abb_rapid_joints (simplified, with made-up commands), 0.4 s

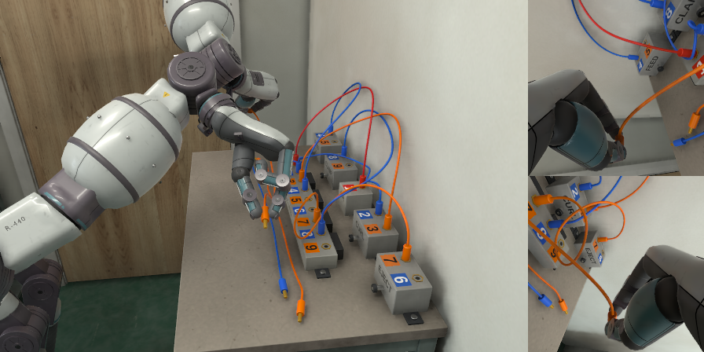R joints 38 37 -23 116 -17 -105 9, 644 -434 999, -12 -74 -66, 98 -21 6, 0, tips 21 44 153, 24 71 155, 9 56 79. L joints 110 7 -118 91 55 -111 82, 695 30 999, -12 74 -66, -97 -22 -7, 0, tips 20 -45 154, 24 -72 156, 8 -56 79. Torso joints 526. Camera 538 -1015 1372, 16 87 -47, 98 -19 -2
T_ROB_R: MoveAbsJ [37.9,36.7,-23.4,115.9,-17.4,-104.8,9.1], v10, fine, tool0;
T_ROB_R: g_MoveTo 0.0;
T_ROB_R: Set_thumb [20.5,43.6,153.2];
T_ROB_R: Set_index [24.4,70.8,155.3];
T_ROB_R: Set_middle [8.5,56.0,79.1];
T_ROB_L: MoveAbsJ [110.1,7.2,-117.7,91.2,55.4,-110.8,82.0], v10, fine, tool0;
T_ROB_L: g_MoveTo 0.0;
T_ROB_L: Set_thumb [19.5,-44.9,153.8];
T_ROB_L: Set_index [24.0,-71.7,155.7];
T_ROB_L: Set_middle [8.4,-55.9,79.4];
Set_torso [525.6];

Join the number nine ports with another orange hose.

T_ROB_R: MoveAbsJ [43.1,31.4,-14.2,114.2,-8.9,-109.9,11.1], v150, fine, tool0;
T_ROB_R: Set_thumb [22.3,56.0,150.0];
T_ROB_R: Set_index [26.4,58.8,151.3];
T_ROB_R: Set_middle [8.5,56.0,78.9];
T_ROB_L: MoveAbsJ [110.6,9.7,-108.7,86.6,59.2,-107.2,87.0], v150, fine, tool0;
T_ROB_L: Set_thumb [22.5,-54.9,150.8];
T_ROB_L: Set_index [26.0,-61.7,152.7];
